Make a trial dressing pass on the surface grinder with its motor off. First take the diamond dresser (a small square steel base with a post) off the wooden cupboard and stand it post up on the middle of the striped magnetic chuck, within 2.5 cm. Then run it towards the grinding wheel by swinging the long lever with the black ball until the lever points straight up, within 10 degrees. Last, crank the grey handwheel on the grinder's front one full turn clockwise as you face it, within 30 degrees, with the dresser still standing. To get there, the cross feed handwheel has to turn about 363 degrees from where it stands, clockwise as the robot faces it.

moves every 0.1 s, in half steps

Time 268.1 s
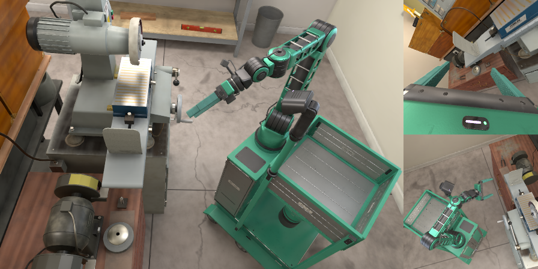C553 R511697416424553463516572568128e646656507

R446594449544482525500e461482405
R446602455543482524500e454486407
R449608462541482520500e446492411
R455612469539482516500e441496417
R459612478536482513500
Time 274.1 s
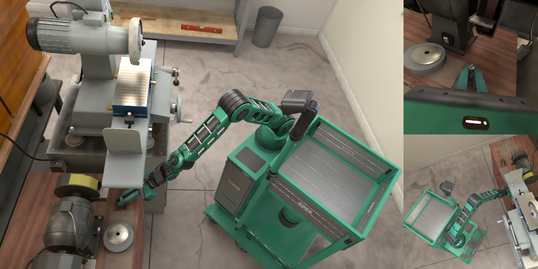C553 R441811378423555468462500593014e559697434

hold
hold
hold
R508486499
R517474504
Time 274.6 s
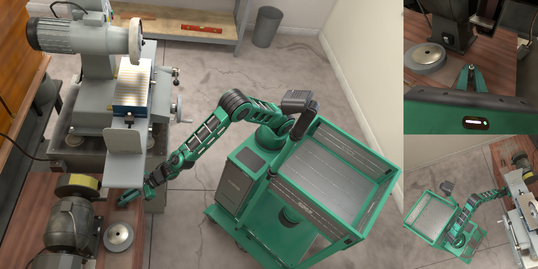C553 R442810378423555468462501593014e559697435

R539460516
R562456529
R581450539500500503500
R589452545
R592452548
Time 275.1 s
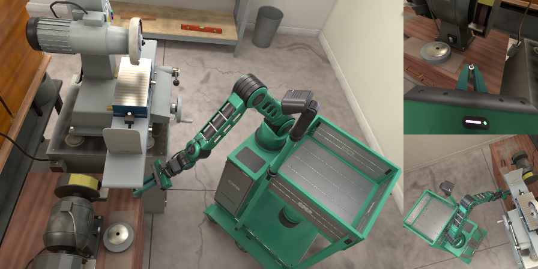C553 R460799388422554468462500592014e571682441

R589448548
R584440549499500502500
R578432549
R571422552499502502500
R561416551500504500500
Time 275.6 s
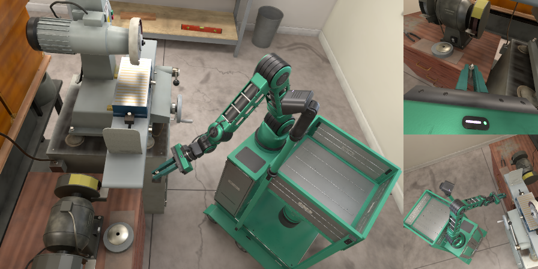C553 R481782402422553468463501593014e591666454

R551408551501510498500
R543406549501514498500
R532400546501516498500
R522396546500516500500
R512390543500516500500
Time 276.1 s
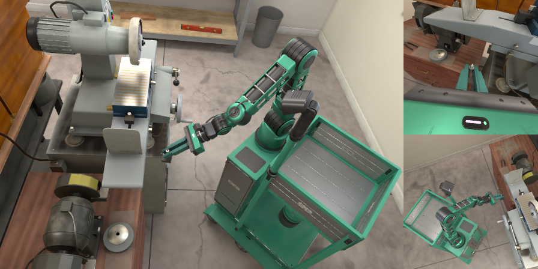C553 R489757415419555478474501597014e615655468

R505386542500516500500
R499390540501516498500
R495392542502516501500
R489392545502516501500
R484396552500516500500
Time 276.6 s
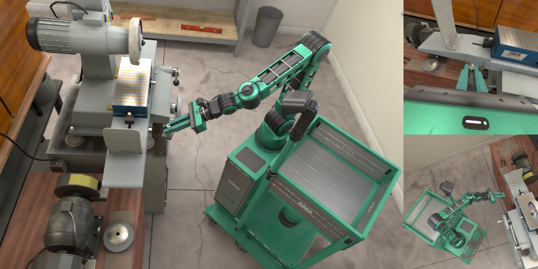C553 R488729427417556490488500599014e630653478

R475404560500516500500
R468410566500518503500
R457422573502522501500
R448436579500526500500
R438452584500528500500
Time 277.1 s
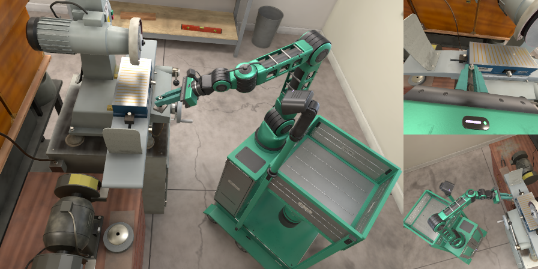C553 R477709447418556506508500600014e630653478

R433462587500528503500
R429474586502526501500
R427484588502526501500
R429496579500524503500e419516474
R433500574500520503500e420518475
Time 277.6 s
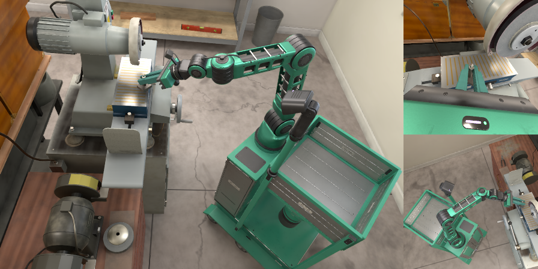C553 R457705470421556525530500595014e614655473

R449500551500512503500
R470498535500506503500
R488496511502502501500
R498498503
hold
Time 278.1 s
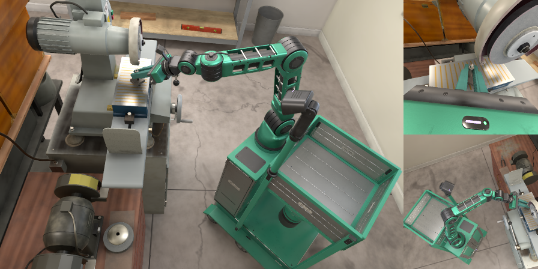C553 R451706476422555529534500594014e607657471

hold
R495500503
R486504514
R479510524
R479512524
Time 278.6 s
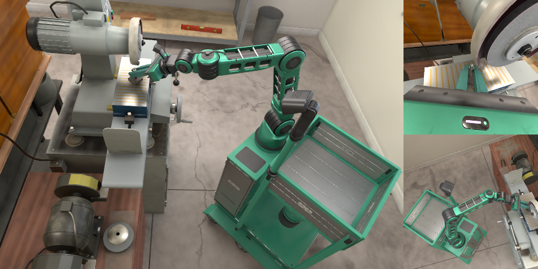C553 R448708480422555529534500594014e605657471

R485514516
R493514505499500502526
R501506498
hold
hold
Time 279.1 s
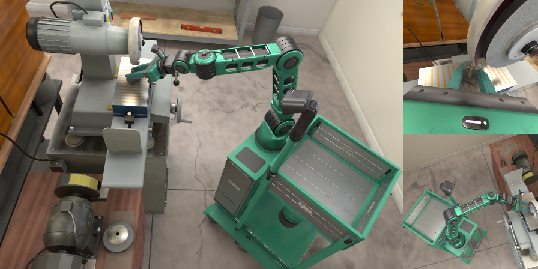C553 R446710482421555528534501594040e603658471

hold
hold
hold
hold
R513492493
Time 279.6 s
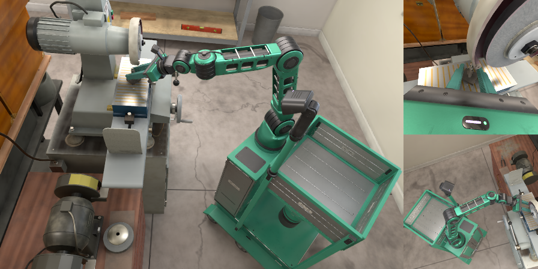C553 R446710482422555528534501594040e603658471

R530484488
R555474480
R574472477503500500504
R588478486508494496500
R592494504515488491507
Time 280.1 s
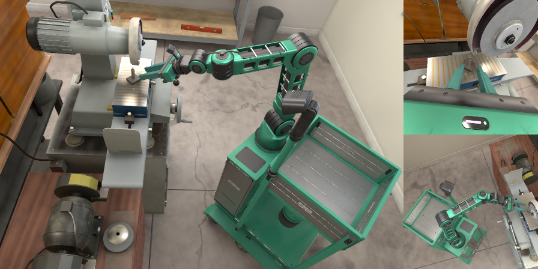C553 R463705479421555528531496595044e616654475

R584508516520482488500
R578516518526478487504
R574518523527476486500
R574518523527476486504
R574518523527476486500
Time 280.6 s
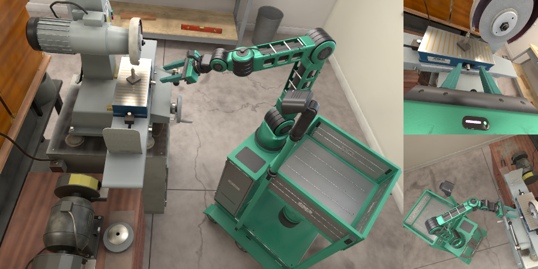C553 R483710485422558525510472595055e636653483

R571518523526476487504
R567520522526476487500
R559524522526476487500
R548528517526474487500e522504517
R536534519526474487500
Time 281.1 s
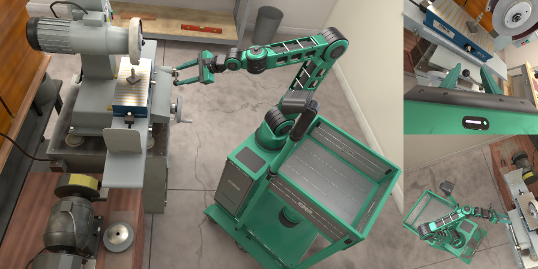C553 R498716491423561521484450585059e652654489

R519542515526474487500
R503548512524476489496
R483550509517482491500
R471548508511490496491
R471538505504496498500
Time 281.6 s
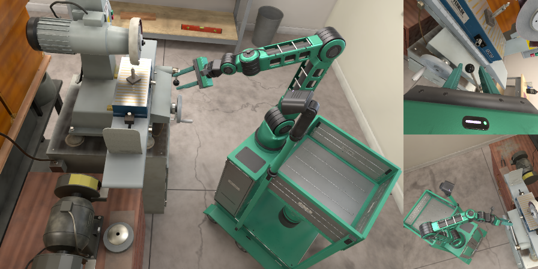C553 R495729495425563519468439572050e648653489

R478524503
R489510501
R498502499
hold
R501498496502500501460
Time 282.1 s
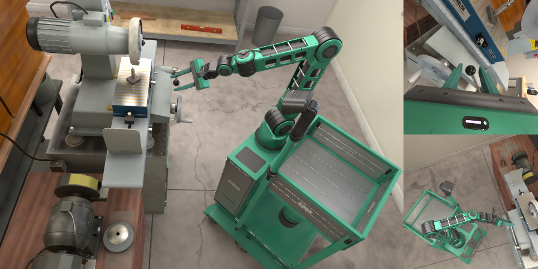C553 R492731496425563519467439572050e644653487

R500498497502500501460
R502498497500500500460
R502498497
R502498497500500500464
hold
hold
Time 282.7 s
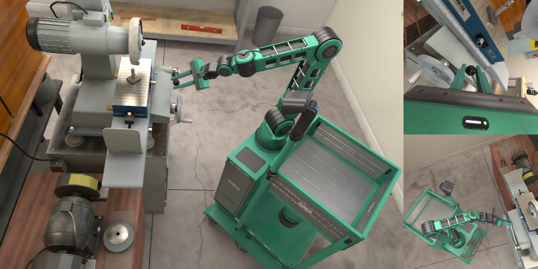C553 R492731495425563519467439572030e644653487

hold
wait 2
R502490501497502500505
R501482508496502502500
R501466518492506504500
R500452528489508507500
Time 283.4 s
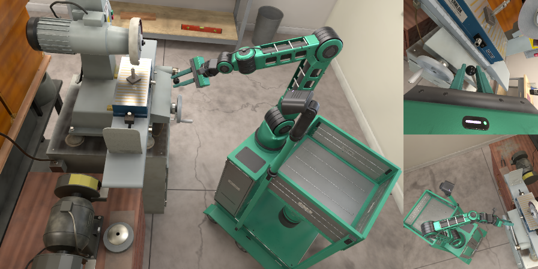C553 R492729497425564517468442575030e646653488

R498440542485512509500
R497436552483514509500
R496442556485514509500
R496444563487514510500
R495450567485514509505
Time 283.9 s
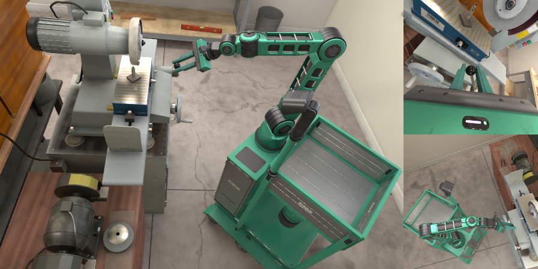C553 R492715508423562514478454586030e650654489

R495454573485514509500
R496460576487516507500
R496466576488516506500
R496472579487516507500
R496478579487514507500
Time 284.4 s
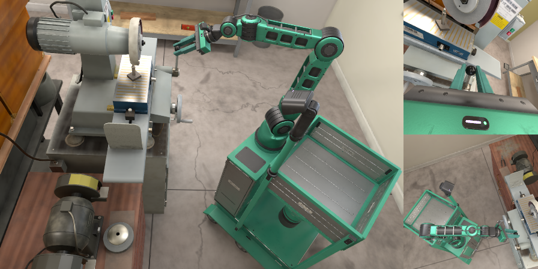C553 R491705526421561512490468594030e649653489

R497484574488514506500
R497490564491512505500
R498494547493510505500
R499496530498508503526
R500498516
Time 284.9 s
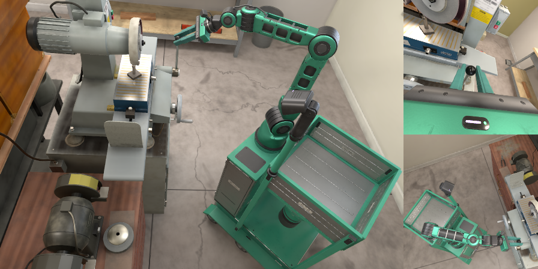C553 R490703540420559512498478597030e644653489

hold
R500500503503502500500
hold
hold
hold
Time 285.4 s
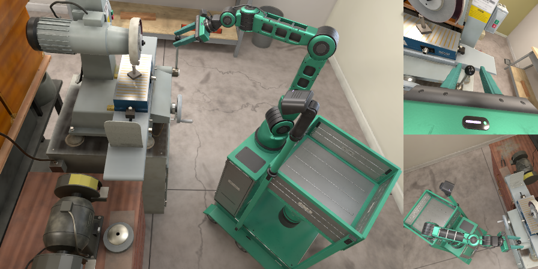C553 R490703541420559513499477597056e644653489

hold
R518494497e481500505
R537492496
R562492490
R575498483
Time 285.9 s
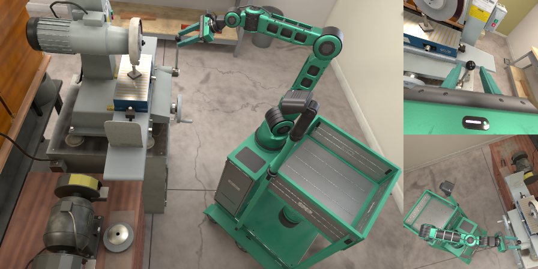C553 R497702540420559513499476597056e652654491

R573514466496500499500
R554536446494500495500
R537558427491498493500
R527570414486498492500
R525578405485498490500e488498508
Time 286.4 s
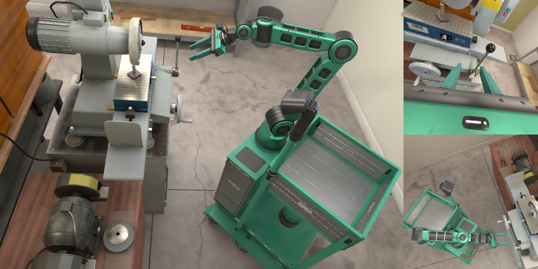C553 R510713526422562509498483599056e667657492

R525576405485498490500e484496510
R526580406485498490500e478494508
R525578407485498490500
R525576407486498489500
R525576407486498489500
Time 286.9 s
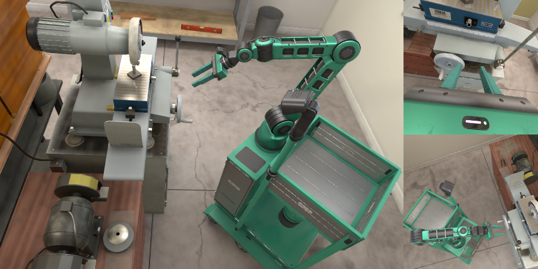C553 R516734503428569500496497600056e669658494

R524578406486500489500
R522578408486500489500
R517582411486498489500
R508586419487498490493
R491594431492498494500
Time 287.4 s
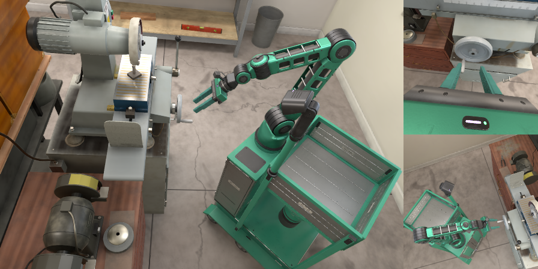C553 R520756480434575491496509600056e661656493

R476594447495498496487
R466580465
R465560483500500500495
R471540492
R477528494
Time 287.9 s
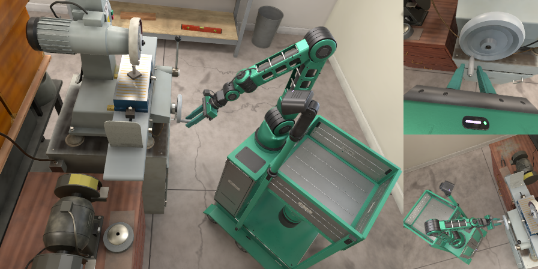C553 R513774473436576489496511599038e637653485

R488514496
hold
hold
R502498497500500500462
hold
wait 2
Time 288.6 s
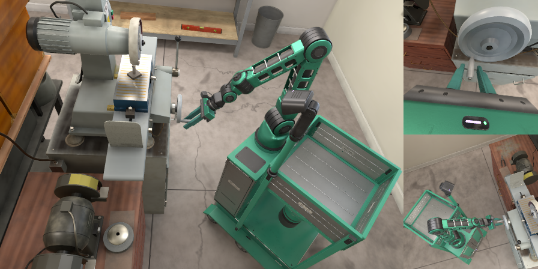C553 R511777472435576489496511599038e634653484

hold
hold
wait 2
R502486488500500500507
R502472478
R502448468
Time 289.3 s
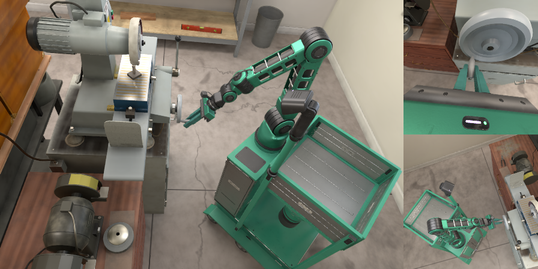C553 R511776471436576488496512599019e635653484

R502428471
R502420484
R500422500e525502517
R499422517
R499430533
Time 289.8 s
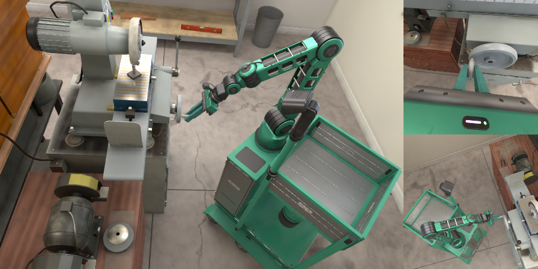C553 R511758468436576488495511599019e647653489

R499438550
R497452562
R497474572
R496492579502502501500
R496516579
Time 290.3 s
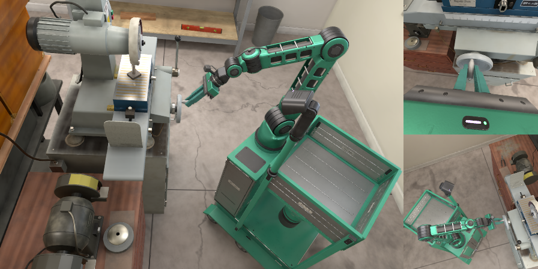C553 R510747482435575487495512599019e654654492

R498538573
R499554556
R499564543
R501570524
R503576510
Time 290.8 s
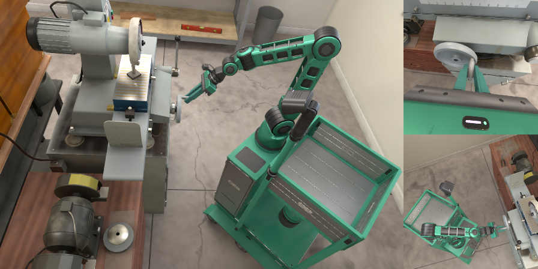C553 R509757495435575488495512599019e645653489

R502576491
R503572477
R504564460
R504556447
R505542433
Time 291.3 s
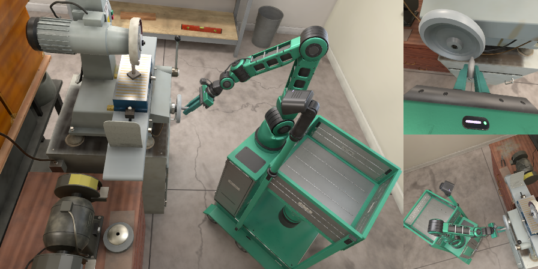C553 R509777491435575489496511599019e631653486

R507524424
R506502418
R507482424
R506472438
R505472455
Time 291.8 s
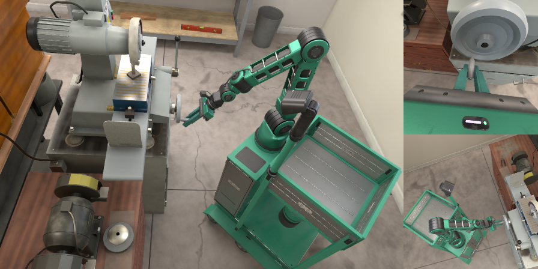C553 R510779474436576489496511599019e632653484

R503480474
hold
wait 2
R502494494502500501525
hold
hold
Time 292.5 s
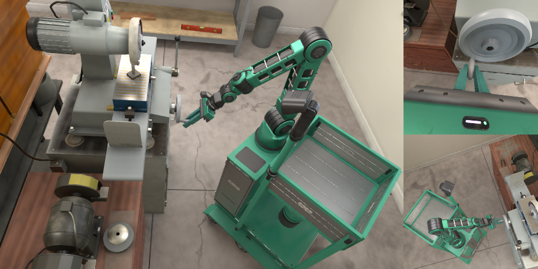C553 R510777472435575489496511599019e633653484

hold
hold
hold
R502496497500500500540
R510486497500500500540
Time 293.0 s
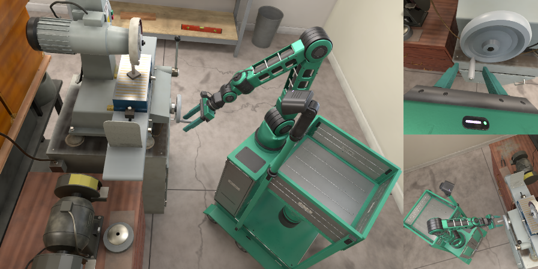C553 R510776471435575489496511599084e634653485

R520470501500500500540
R534446502500500500540
R546424503500500500540e573506537
R553412504500500500540e585512544
R552414506501500498540e578516539
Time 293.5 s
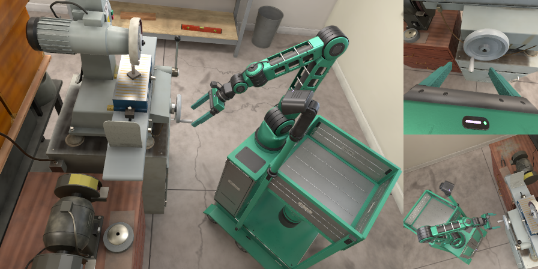C553 R520759473435575489496511599124e654655494

R540434504501500498514
R526460500
R511482499
R505492497
hold
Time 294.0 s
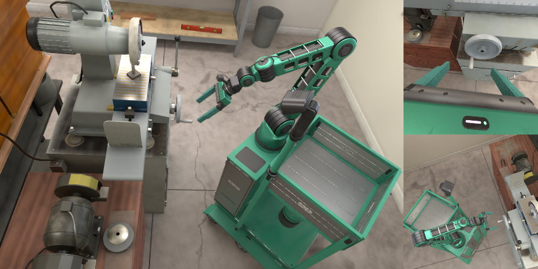C553 R525752474435576489496511599127e666658498

R502498497
hold
hold
hold
hold
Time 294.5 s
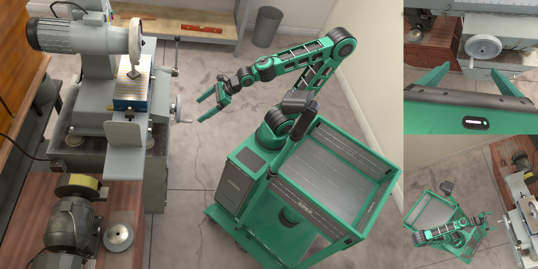C553 R525752474435576489496511599127e666658498

hold
hold
hold
hold
hold
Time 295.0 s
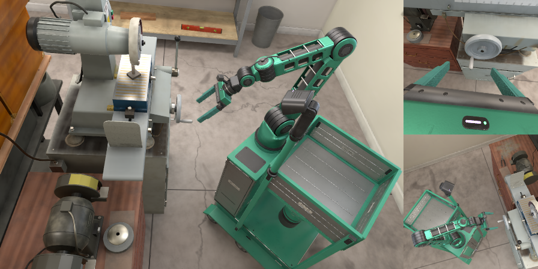C553 R525752474435576489496511599127e666658498

done
